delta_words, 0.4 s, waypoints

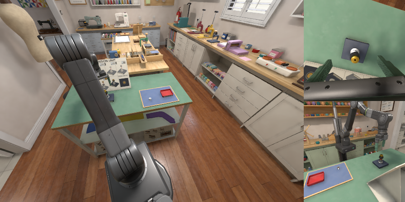R -397 504 656, 0 100 -1, -83 0 -56, 110. Base. Camera 675, 0 72 70, 100 0 0

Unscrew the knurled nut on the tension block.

R right 2 down 2 away 8 tipaway 0 B500500500
